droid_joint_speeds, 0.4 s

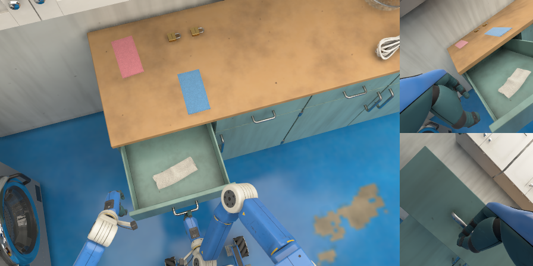R joints 74 1 -128 104 9 -111 147, 409 46 726, 57 0 -82, 82 0 57, 0, tips 15 38 125, 18 50 125, 6 44 72. L joints 13 66 -8 132 54 -76 49, 489 257 942, 1 -17 -98, -100 2 -1, 21, tips 15 -21 124, 15 -72 125, 6 -43 74. Torso joints 578. Base. Camera 196 52 2302, 33 -10 -94, -28 -96 0

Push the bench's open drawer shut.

[-0.15, 0.36, 0.33, -0.25, -0.38, 0.44, -0.46, 1.00, 0.000, 0.000, 0.000, 0.000, 0.000, 0.000, 0.000, 0.000, 0.000, 0.01, 0.00, -0.01, -0.02, 0.01, 0.00, -0.01, 0.77, 0.000, 0.000, 0.000, 0.000, 0.000, 0.000, 0.000, 0.000, 0.000, -0.003, 0.000, 0.000, 0.000]
